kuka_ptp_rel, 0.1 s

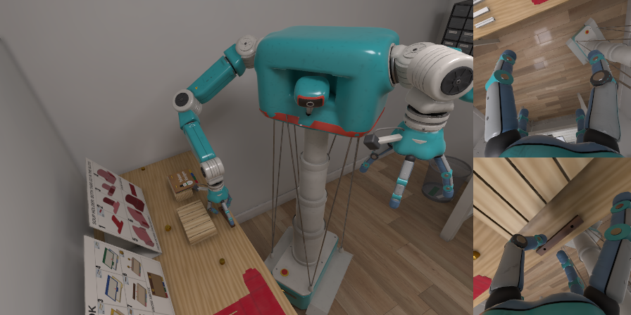R joints 51 41 -86 88 63 -62 -92, 398 -218 59, -1 0 -100, -91 41 1, 27, tips 0 -20 123, 96 0 108, 0 20 123, -96 0 109. L joints 67 74 -43 110 -80 107 -38, 410 336 472, 0 0 -100, 0 -100 0, 126, tips 0 73 123, 73 0 123, 0 -73 123, -73 0 123. Torso joints 663. Base. Camera 901 337 851, -61 -53 -59, -59 80 -11

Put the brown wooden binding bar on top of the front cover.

R: PTP_REL {A1 -0.65, A2 -0.61, A3 -0.32, A4 -0.44, A5 -0.82, A6 0.46, A7 0.46}
R: GRIP(26.7)
